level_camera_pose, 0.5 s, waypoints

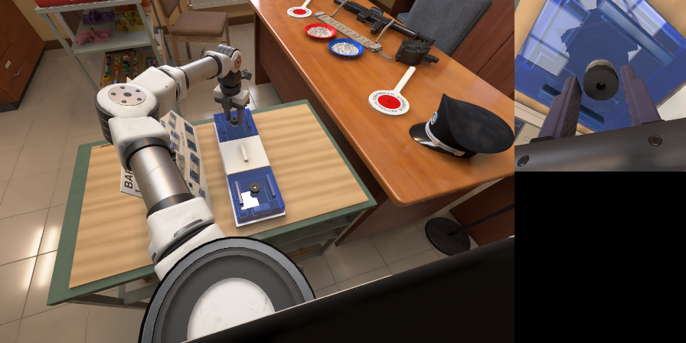R -85 562 619, 0 100 0, 91 0 -41, 39. Base. Camera 669, 0 83 56, 100 0 0
R479640405500600500591500459039 B500500500

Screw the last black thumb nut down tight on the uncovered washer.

R479640405500600500576500565039
